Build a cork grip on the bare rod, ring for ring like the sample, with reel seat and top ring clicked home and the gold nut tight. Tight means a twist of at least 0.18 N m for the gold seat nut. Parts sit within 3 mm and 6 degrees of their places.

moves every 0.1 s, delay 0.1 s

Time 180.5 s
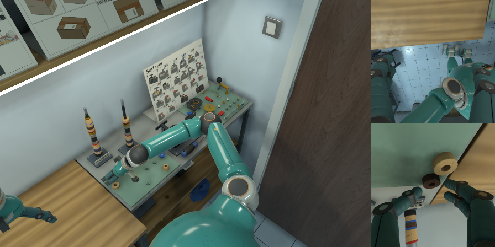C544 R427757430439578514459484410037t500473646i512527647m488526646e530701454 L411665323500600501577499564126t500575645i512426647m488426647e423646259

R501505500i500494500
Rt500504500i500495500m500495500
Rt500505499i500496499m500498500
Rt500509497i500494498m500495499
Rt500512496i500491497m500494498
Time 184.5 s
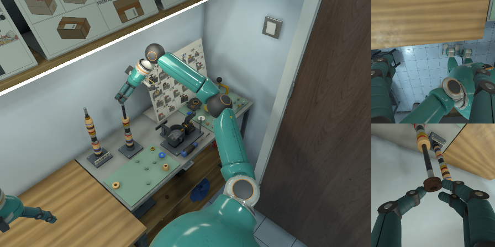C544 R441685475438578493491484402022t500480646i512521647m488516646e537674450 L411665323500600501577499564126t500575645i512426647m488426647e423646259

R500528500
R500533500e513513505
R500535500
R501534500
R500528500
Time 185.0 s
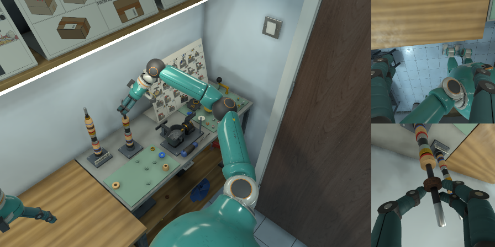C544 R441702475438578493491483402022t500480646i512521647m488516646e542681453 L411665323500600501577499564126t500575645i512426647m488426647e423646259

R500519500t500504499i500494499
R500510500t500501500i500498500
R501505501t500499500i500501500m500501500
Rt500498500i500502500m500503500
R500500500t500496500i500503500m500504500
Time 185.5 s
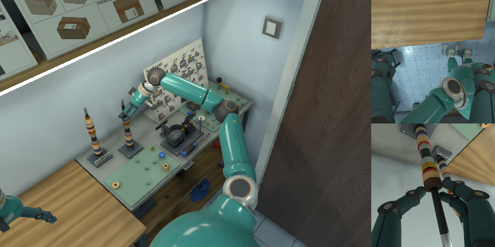C544 R441709475438578492491483402024t500479646i512523648m488516646e545686454 L411665323500600501577499564126t500575645i512426647m488426647e423646259

Rt500495500i500504500m500505500
Rt500495499i500504499m500507500
Ri500502499m500506501
R500500500t500498500
R504500500
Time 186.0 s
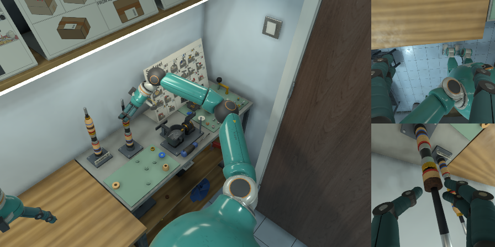C544 R441709475438578492491483402036t500473645i512527647m488524646e545686454 L411665323500600501577499564126t500575645i512426647m488426647e423646259

R510500501
R518499501m500501500
R526498501
R525503494
R517509483e524499498
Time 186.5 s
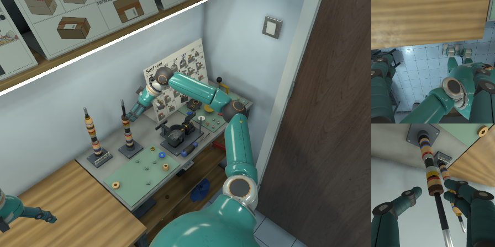C544 R450709475438578493491484402037t500472646i512527647m488526647e552686454 L411665323500600501577499564126t500575645i512426647m488426647e423646259

R507516472e522499497
R501521463
R498525459500500500500
R496527457
R492529458
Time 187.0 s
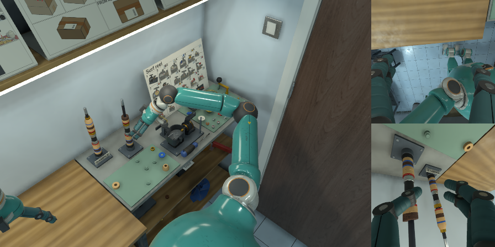C544 R453720457437578493491484402037t500472646i512527647m488526647e563687454 L411665323500600501577499564126t500575645i512426647m488426647e423646259

R487530460
R481530464
R477530468e475508505
R474530471
R473530471
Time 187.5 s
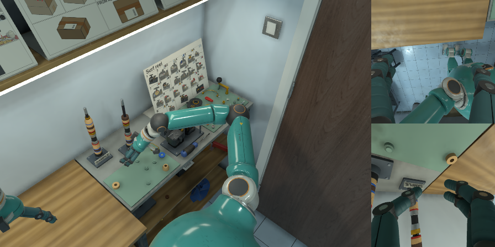C544 R444736436438578492491483402037t500472646i512527647m488526647e556691455 L411665323500600501577499564126t500575645i512426647m488426647e423646259

R477527472
R483522474
R489516479
R493510486
R497505493
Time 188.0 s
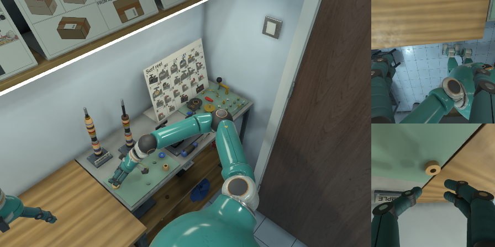C544 R434749422438578492491483402037t500472646i512527647m488526647e541698455 L411665323500600501577499564126t500575645i512426647m488426647e423646259

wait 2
R500500500
hold
R500501500
R500504500
R499508500
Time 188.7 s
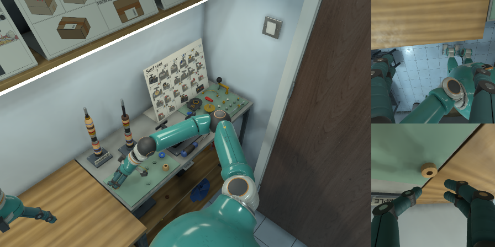C544 R434750421438578492491483402037t500472646i512527647m488526647e539700455 L411665323500600501577499564126t500575645i512426647m488426647e423646259

R499512501
R499515500
R500514500
R500511500501500500500t500506500i500495500m500495500e499502500
R500507500
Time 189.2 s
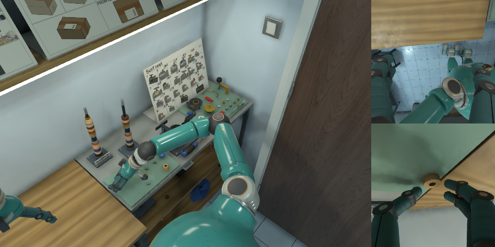C544 R434757421438578492491483402037t500472646i512527647m488526647e539703455 L411665323500600501577499564126t500575645i512426647m488426647e423646259

R500503499t500506500i500495500m500495500
R500502500t500502500i500499500m500499500
Rt500505498i500496499m500496499
Rt500508497i500494498m500494498
Rt500509497i500492498m500493498
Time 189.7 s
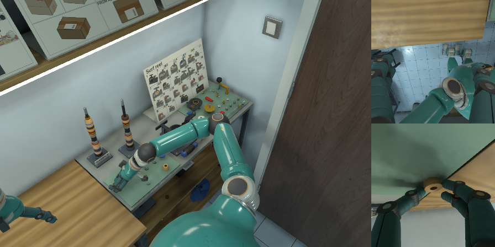C544 R434758421438578493491484402025t500479645i512522647m488520646e538703455 L411665323500600501577499564126t500575645i512426647m488426647e423646259

R500499500t500503499i500495499m500498500
R500494500
R500487500
R501478502t500503500i500494499
R503470506
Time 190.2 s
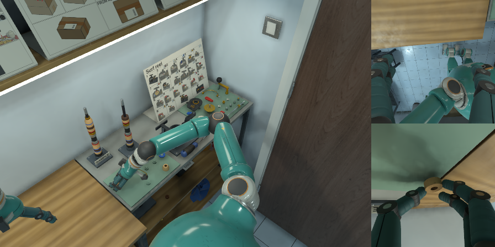C544 R434754421438578493491484402022t500480645i512522647m488517646e538702455 L411665323500600501577499564126t500575645i512426647m488426647e423646259

R506464514
R509460521
R512458525t500505499i500493498m500499500
R512457527
R512458527e516482497
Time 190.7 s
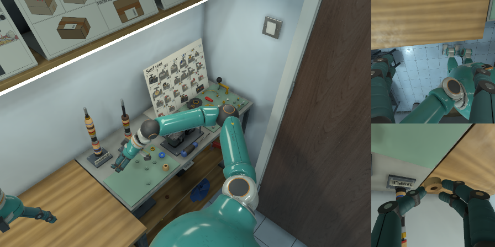C544 R438733432437578493491484402022t500480646i512522647m488516646e546692455 L411665323500600501577499564126t500575645i512426647m488426647e423646259

R512458527499500500500e515483497
R512457527e511486497
R511458527e508485496
R512459526e505486496
R512457526
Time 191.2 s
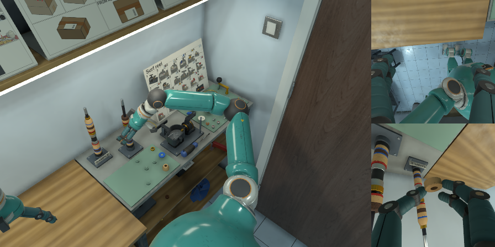C544 R444710447438578492491483402022t500480646i512522647m488516646e553683454 L411666323500600501577499564126t500575645i512426647m488426647e423646259

R512457527
R512459527
R510460526t500505498i500492498m500499500
R507463525i500493498
R500471525
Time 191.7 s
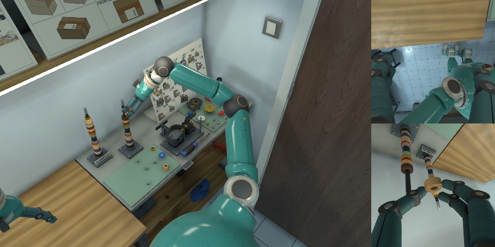C544 R450686462437578492491483402021t500481646i512522647m488515646e552677452 L411665323500600501577499564126t500575645i512426647m488426647e423646260

R492480524i500492498e477488496
R484490522t500506498i500491497m500499499e472489496
R480497519
R483501513t500505499i500492498
R489502508t500504499i500493498m500501500
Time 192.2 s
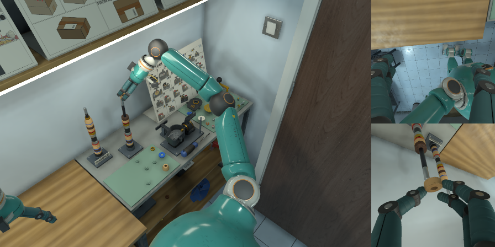C544 R443679473438578492492483402020t500481645i512522647m488514645e539672450 L411665323500600501577499564126t500575645i512426647m488426647e423646259

R495501504
hold
hold
R500502500
R499505501
R499507501
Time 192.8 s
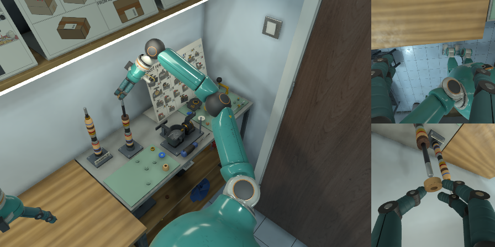C544 R441679475438578493491484402021t500480646i512522647m488515645e535672449 L411665323500600501577499564126t500575645i512426647m488426647e423646259

R500507501
R501507500
R500508500
R500512500
R500517500
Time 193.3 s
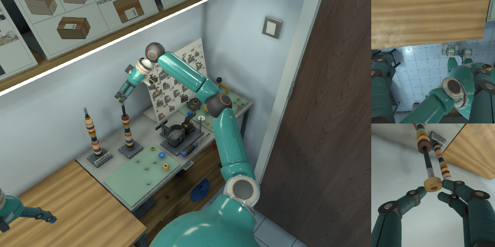C544 R441683475437578493491484402021t500480646i512522647m488515645e537674450 L411665323500600501577499564126t500575645i512426647m488426647e423646259

R500524500
R500530500
R500532500e511513505
R500530500e510511504
R500524500e507509503
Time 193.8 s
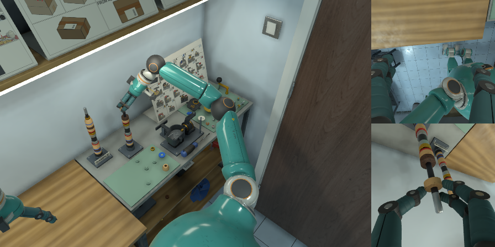C544 R441697475437578493491484402021t500480646i512522647m488515645e542681453 L411665323500600501577499564126t500575645i512426647m488426647e423646259

R500518500t500503499i500495498
R500510500t500501500i500498500
R500504500t500499500i500501500m500501500
Rt500498500i500502500m500502500
Rt500497500i500503500m500504500
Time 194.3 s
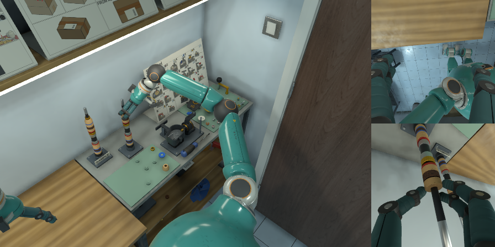C544 R441706475437578493491484402022t500480646i512523647m488515645e544685454 L411665323500600501577499564126t500575645i512426647m488426647e423646259

Rt500496500i500504500m500505500
Rt500494500i500504500m500508501
Ri500501499m500507501
Rm500506501
Ri500499500
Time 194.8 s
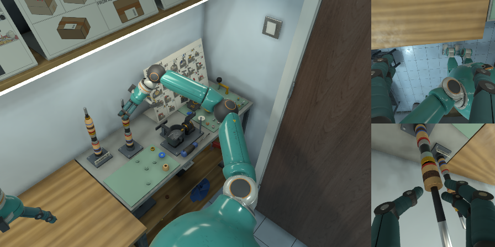C544 R441706475437578493491484402034t500473646i512527647m488523646e544685454 L411665323500600501577499564126t500575645i512426647m488426647e423646259

R505500501
R512499501
R522499502
R530501502
R529507499500504500500
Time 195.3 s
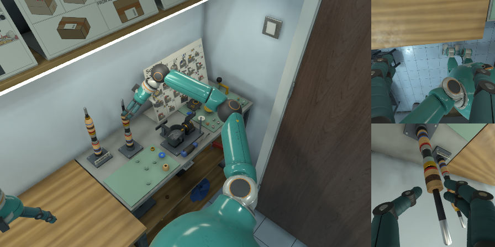C544 R446705476437578493491484402037t500472646i512526647m488526646e549685454 L411665323500600501577499564126t500575645i512426647m488426647e423646259

R523513496500509500500
R517518494500513499500
R513520493500517499500
R512521492500518500500
R512521492500518500500e520495494
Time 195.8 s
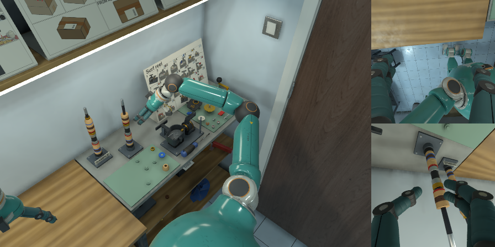C544 R458713474438578505472484405037t500472646i512526647m488526646e565686453 L411665323500600501577499564126t500575645i512426647m488426647e423646259

R512521492500519500500e515496495
R512520493500519500500
R512521493499518500500
R512520493500518500500
R511521492500519500500
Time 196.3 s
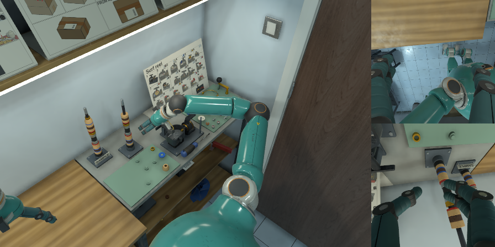C544 R465724470443578526441484421037t500472646i512526647m488526646e573685451 L411665323500600501577499564126t500575645i512426647m488426647e423646259

R511521492500519500500
R511521493500519500500
R511521493500519500500
R511521492500518500500
R511521493500518500500
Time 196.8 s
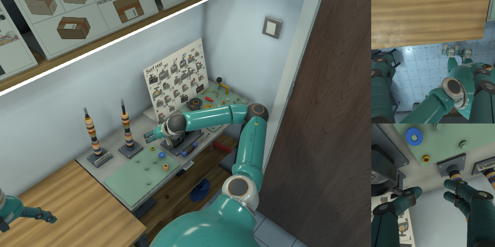C544 R472736467456578545417484447037t500472646i512526647m488526646e572688452 L411665323500600501577499564126t500575645i512426647m488426647e423646259

R511521493500519500500
R511520493500518500500e485507505
R509517494500515500500e486506504
R507513495500512500500e487506503
R504509497500508500500
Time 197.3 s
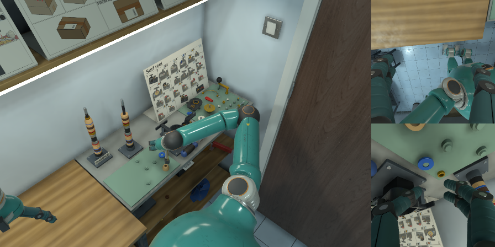C544 R478747464472577557404483476037t500472646i512526647m488526646e565692454 L411665323500600501577499564126t500575645i512426647m488426647e423645259

R501502499500503500500
hold
hold
R500504500
R499509500
